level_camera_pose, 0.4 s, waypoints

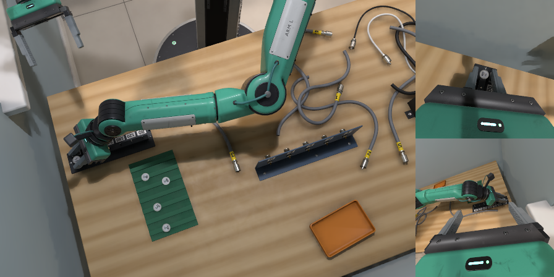R -359 790 456, 35 50 -79, -94 14 -32, 110. L -363 1010 254, -64 70 -31, -44 0 90, 31. Camera 1037, 0 96 29, 100 0 0
R410697364535550421406514468110 L409753313436570469456500590031

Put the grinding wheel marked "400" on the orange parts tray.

L409753313436570469456500590017
